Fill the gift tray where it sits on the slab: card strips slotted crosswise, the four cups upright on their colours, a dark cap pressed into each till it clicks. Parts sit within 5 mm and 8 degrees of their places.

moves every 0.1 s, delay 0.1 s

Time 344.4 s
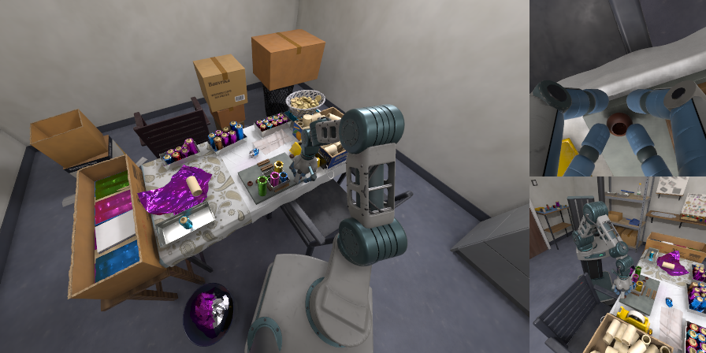C554 R544672379500600500418500557032t500474658i525500658m500526658r475500658e556558326 E519554

R496484507500485500500
R495486510500482500500
R495488509500483500500
R497495507500487500500
R498502505500491500500
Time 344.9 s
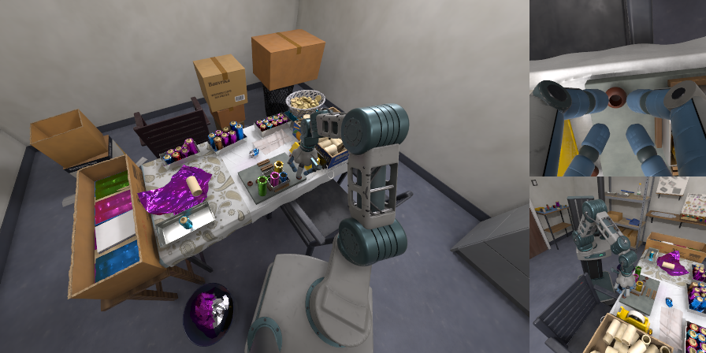C554 R542665383500600500406500533032t500474658i525500658m500526658r475500658e556558326 E519554

R499504503500495500500
hold
hold
R501509498
R503518497e503508505
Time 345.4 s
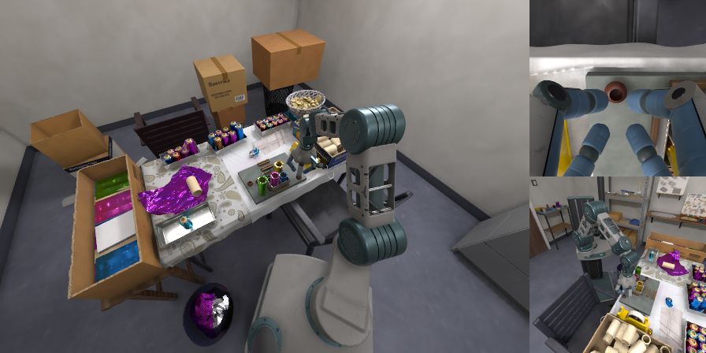C554 R542666384500600500404500527032t500474658i525500658m500526658r475500658e555559327 E519554

R503522497
R503521498
R501518497
R502513496
R504506493501500500500
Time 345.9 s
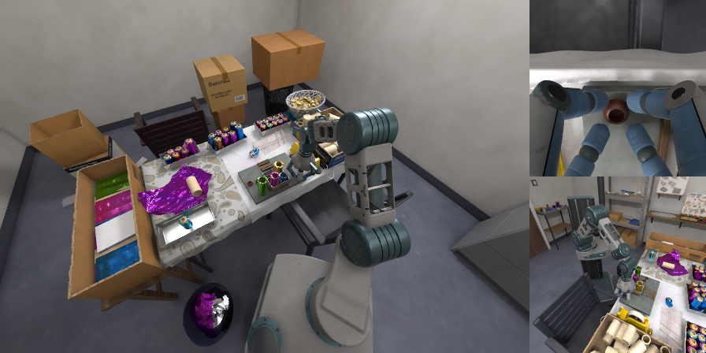C554 R543677382500600500404500527032t500474658i525500658m500526658r475500658e556563330 E519554

R505503492502500501500
R504503493506500503500
R503504496510500505500
R502504497507500504500
R501503498502500502500
